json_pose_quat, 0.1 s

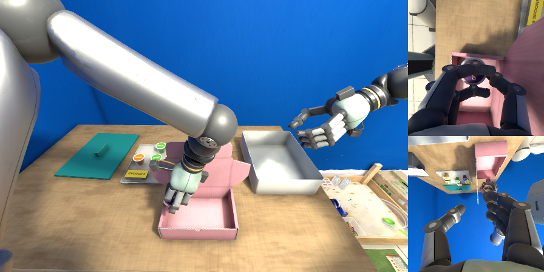R 549 -183 306, -13 81 -57, -99 -17 -1, 42, tips 0 -31 145, 23 29 147, 0 29 147, -23 29 147. L 412 149 126, -6 40 -92, 99 17 1, 40, tips 0 25 144, 23 18 116, 0 -33 147, -23 19 116. Base. Camera 141 12 556, 80 14 -59, 17 -99 0
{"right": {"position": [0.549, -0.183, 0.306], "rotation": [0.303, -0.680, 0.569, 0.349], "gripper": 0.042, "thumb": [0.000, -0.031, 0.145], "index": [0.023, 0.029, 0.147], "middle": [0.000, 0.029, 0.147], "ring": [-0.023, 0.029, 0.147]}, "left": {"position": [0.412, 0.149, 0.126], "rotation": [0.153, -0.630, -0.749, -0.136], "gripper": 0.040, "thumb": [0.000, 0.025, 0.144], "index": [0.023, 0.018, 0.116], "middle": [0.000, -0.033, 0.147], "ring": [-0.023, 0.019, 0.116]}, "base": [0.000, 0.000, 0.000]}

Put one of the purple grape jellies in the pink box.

{"right": {"index": [0.023, 0.029, 0.146], "middle": [0.000, 0.029, 0.146], "ring": [-0.023, 0.029, 0.146]}, "left": {"position": [0.414, 0.142, 0.126], "rotation": [0.180, -0.625, -0.743, -0.158], "gripper": 0.025, "thumb": [0.000, 0.021, 0.143], "index": [0.023, 0.019, 0.116], "middle": [0.000, -0.029, 0.147]}}
